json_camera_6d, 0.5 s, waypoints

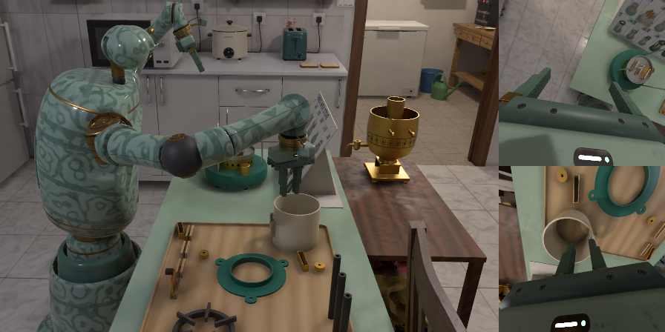R 103 61 1169, -2 91 41, -90 16 -40, 26. L -189 -385 1742, 41 80 44, 18 40 -90, 110. Base. Camera 705, 1 -91 -41
{"right": {"position": [0.103, 0.061, 1.169], "rotation": [0.430, 0.380, -0.819, -0.903, 0.165, -0.398], "gripper": 0.026}, "left": {"position": [-0.189, -0.385, 1.742], "rotation": [0.895, -0.445, -0.023, 0.177, 0.404, -0.898], "gripper": 0.110}, "base": [0.000, 0.000, 0.000]}

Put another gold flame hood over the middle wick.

{"right": {"position": [0.134, 0.152, 1.118], "rotation": [0.187, 0.405, -0.895, -0.982, 0.066, -0.175], "gripper": 0.026}, "left": {"position": [-0.189, -0.385, 1.742], "rotation": [0.895, -0.445, -0.023, 0.178, 0.404, -0.897], "gripper": 0.110}, "base": [0.000, 0.000, 0.000]}
